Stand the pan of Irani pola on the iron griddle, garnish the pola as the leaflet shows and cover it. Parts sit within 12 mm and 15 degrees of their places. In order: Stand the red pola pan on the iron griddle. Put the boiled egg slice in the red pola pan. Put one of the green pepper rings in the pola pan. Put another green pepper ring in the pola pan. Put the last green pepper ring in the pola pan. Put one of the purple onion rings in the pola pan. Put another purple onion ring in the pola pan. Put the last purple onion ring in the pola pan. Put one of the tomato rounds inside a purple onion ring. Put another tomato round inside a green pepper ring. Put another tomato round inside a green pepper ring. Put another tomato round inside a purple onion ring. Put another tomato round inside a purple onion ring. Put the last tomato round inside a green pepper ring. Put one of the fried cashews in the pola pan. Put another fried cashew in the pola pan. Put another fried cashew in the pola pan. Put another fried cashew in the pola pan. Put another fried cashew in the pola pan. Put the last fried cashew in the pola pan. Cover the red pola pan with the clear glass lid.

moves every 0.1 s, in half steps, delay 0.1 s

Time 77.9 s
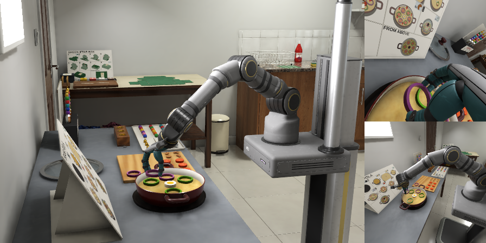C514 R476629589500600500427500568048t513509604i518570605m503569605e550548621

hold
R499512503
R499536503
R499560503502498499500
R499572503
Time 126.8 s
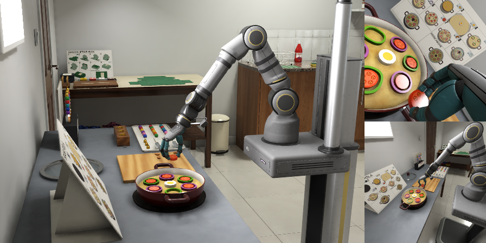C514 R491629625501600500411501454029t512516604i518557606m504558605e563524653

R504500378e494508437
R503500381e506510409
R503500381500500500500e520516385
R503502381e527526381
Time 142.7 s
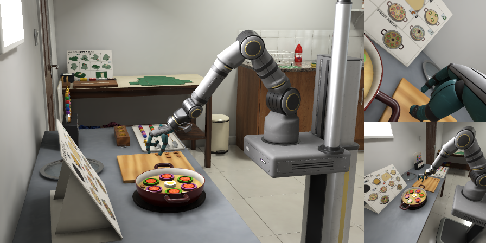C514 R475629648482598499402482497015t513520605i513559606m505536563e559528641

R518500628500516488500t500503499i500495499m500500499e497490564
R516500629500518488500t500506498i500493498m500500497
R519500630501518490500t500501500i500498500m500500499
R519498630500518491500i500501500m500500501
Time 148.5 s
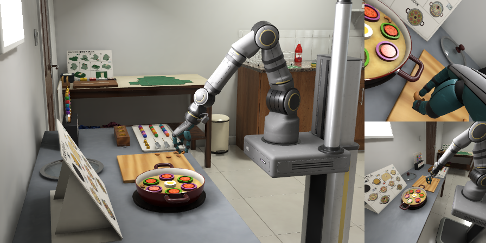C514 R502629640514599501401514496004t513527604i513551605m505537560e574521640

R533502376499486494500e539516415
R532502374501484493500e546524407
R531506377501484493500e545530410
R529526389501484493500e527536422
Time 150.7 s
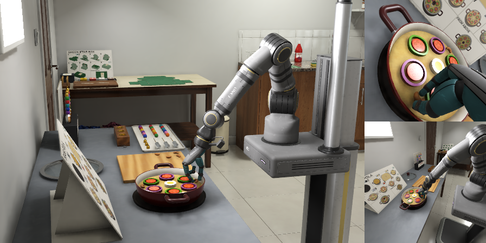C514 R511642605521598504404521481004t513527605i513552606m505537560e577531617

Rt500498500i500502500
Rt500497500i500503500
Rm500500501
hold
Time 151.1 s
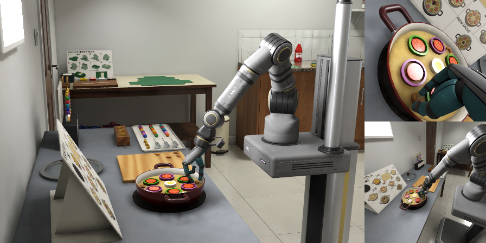C514 R511642605521598504404521481007t512525605i513553606m505537560e577531617

Rm500500502
hold
R498494501
R498468501500498500500
R498440508499496503500
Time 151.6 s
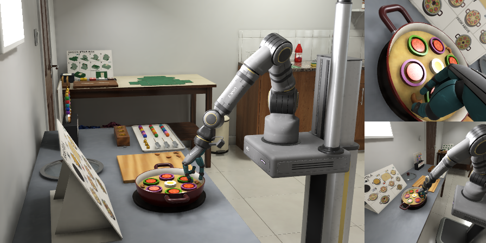C514 R511640605521598504404521481010t512524605i513555606m505537562e578531617

R493432541499494503500
R489444578499490505500
R482466607499488505500
R479484618499488505500
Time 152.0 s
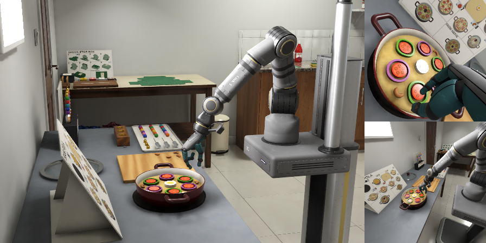C514 R509630616517598504405518475010t512524605i513555606m505537562e581523628

R479494620499490505500
R479498620499490507500
R480500622498488508500
R480500622498486508500
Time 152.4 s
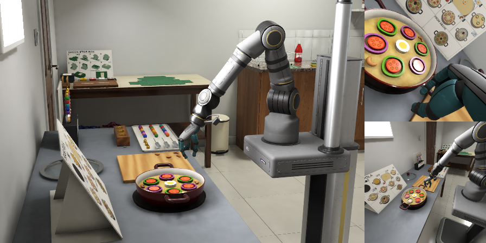C514 R506629638513599504406514469010t512524605i513555606m505537562e575520641

R480500622499488507500
R479500620499488505500
R479500620499488505500
R480500622497488506500
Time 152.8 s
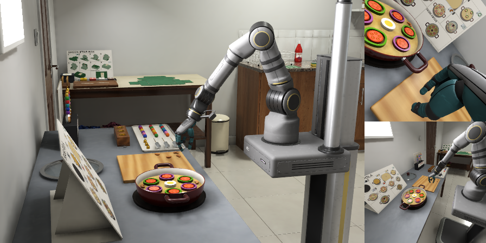C514 R503629657509600504408510462010t512524605i513555606m505537562e570522645

R480500622497488506500
R480500622497488506500
R479506620499488505500
R479514618499488507500
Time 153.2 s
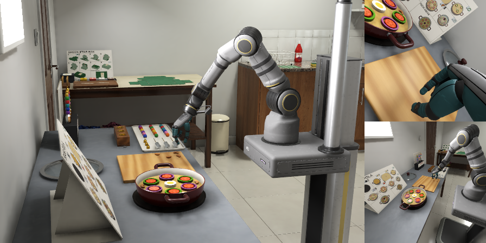C514 R499629679505600502411506455010t512524605i513555606m505537562e559527650

R482536607497490506500
R485556591497490506500
R491564561497492506500
R494558533499494505500
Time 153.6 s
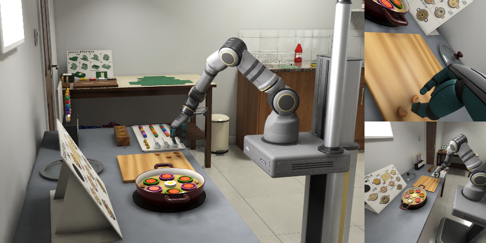C514 R496638699501600500415501448010t512524605i513555606m505537562e545540663

R498538513499496503500
hold
hold
hold
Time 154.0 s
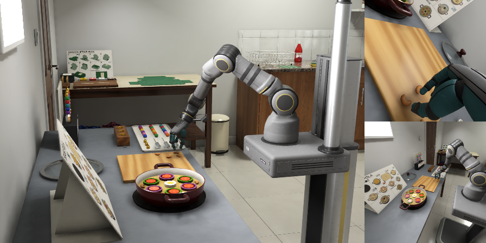C514 R495643701500600500415500447010t512524605i513555606m505537562e542544666

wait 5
R504510495
R507520492
R507526489
R507528492
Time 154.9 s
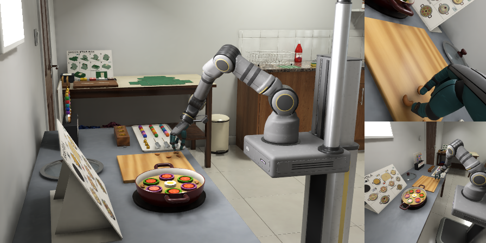C514 R496645700500600500416500446010t512524605i513555606m505537562e542545666

R504528495
R502528499
R499520498
hold
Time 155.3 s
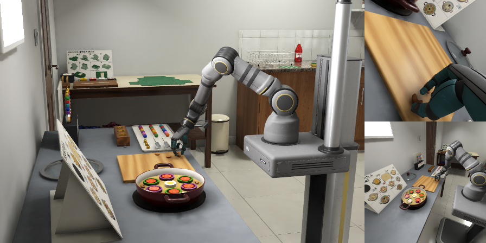C514 R497649699500600500415500447010t512524605i513555606m505537562e541547666

hold
hold
Rt500506500i500494500
hold
Ri500493500
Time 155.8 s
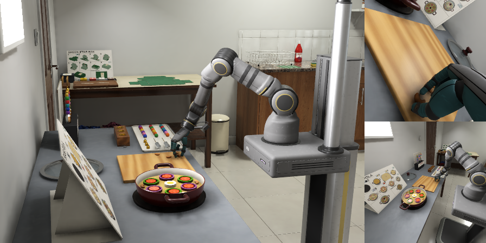C514 R497651699500600500415500447009t512524605i513555606m505537562e540547666

Rt500505500i501493500
Rt501502499i501496499
Rm500500499
R500482500502498499500
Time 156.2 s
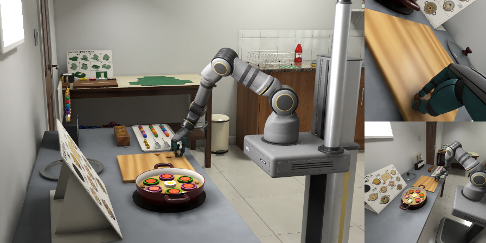C514 R497650699500600500415500447003t513528605i513550607m505537562e540547666

R499448498503492498500m500500498
R499414482505484497500
R500396459504478495500
R499406429505474493500
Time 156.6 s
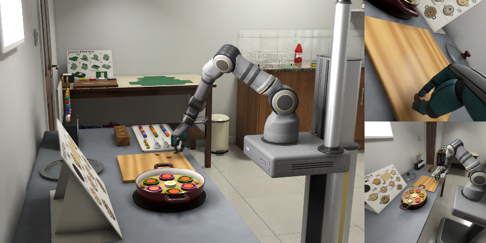C514 R497640697501600502419502441004t513527604i513550606m505537560e545540662

R498434400505472493500
R498464379505472493500
R498484368505472493500
R498494368506472494500
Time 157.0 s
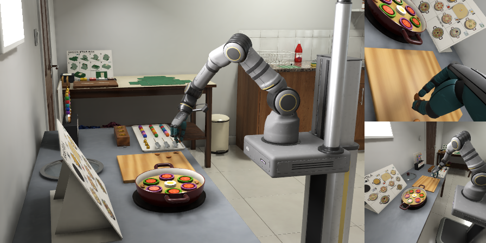C514 R497629679504600506430507429004t513527604i513550606m505537560e553531651

R500498367506470494500
R500500367506472494500
R499500365506472494500
R499502365506472494500
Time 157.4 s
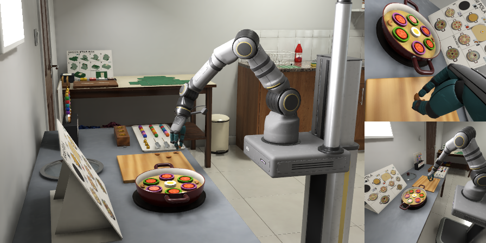C514 R496629655506599511444513418004t513527604i513550606m505537560e558528643

R500504367507472496500
R499516374507472496500
R499536385507472496500
R499554413505476497500
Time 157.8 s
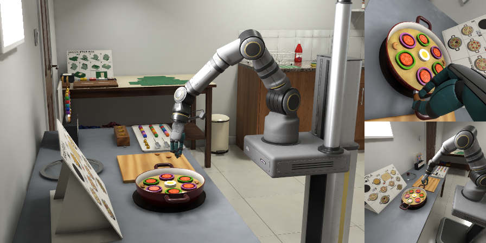C514 R496631631507598517460518410004t513527604i513550606m505537560e559531634

R500564452503484498500
R500554484
R500532500
hold
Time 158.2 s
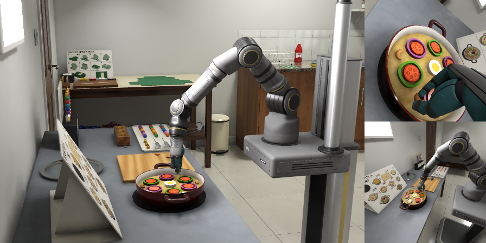C514 R496640622507598520469521407004t513527604i513550606m505537560e555535631

hold
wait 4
R499498503
hold
hold
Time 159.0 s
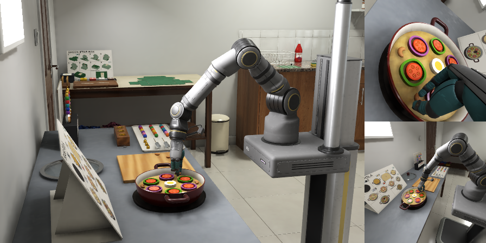C514 R496642623506598520469521407004t513527604i513550606m505537560e554536631

hold
R498502501i500498499
R498504501t500501500i500499500
Rt500499500i500501500
Rt500498500i500501500
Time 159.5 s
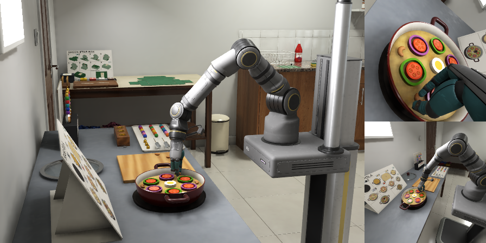C514 R496642623506598520469521407004t513527605i513551606m505537560e554536631

R500500500t500498500i500502500
R500496500t500497500i500503500
R500474500t500496500i499505500
R500450500t500498500m500500501
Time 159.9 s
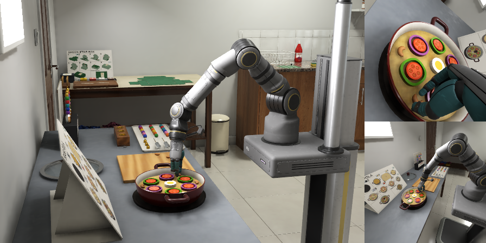C514 R496641623506598520469521407009t513524605i513553606m505537560e555536631

R500432500m500500502
R501434502
R499454503500500500500
hold
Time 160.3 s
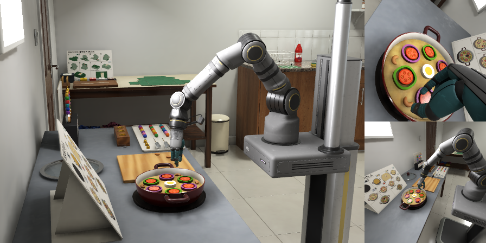C514 R496630623506598520469521407011t513523605i513556606m505537562e560531632

R498494501
hold
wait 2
R492498507498508501500
R476496523493524504500
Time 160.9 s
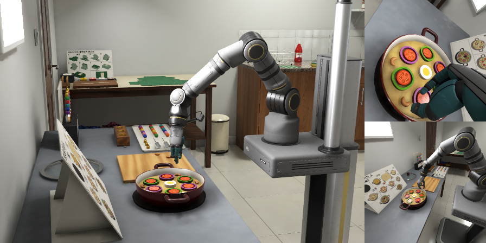C514 R496629623506598520469521407011t513523605i513556606m505537562e560530632

R452490548487552510500
R426484584480580514500e485494538
R407476629473610518500e483492556
R401470678468636521500e483492567
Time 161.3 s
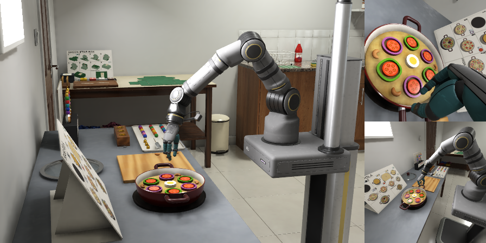C514 R486627632506599509437510423011t513523605i513556606m505537562e558530638

R410470722467658523500e489492573
R436482735475664521500e493494573
R470500710485652513500e495496565
R502514665493632504500e497498552
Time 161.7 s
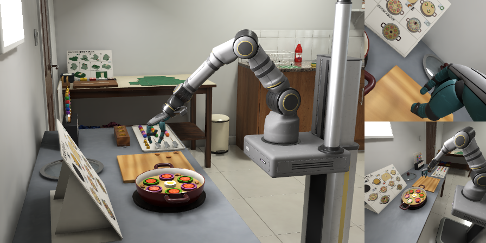C514 R471623670491599491401492507011t513523605i513556606m505537562e556529651

R527520620500614496500e499500539
R545520587503600489500e500500532
R554518563503588485500e500500525
R560516544502576483500e501500522
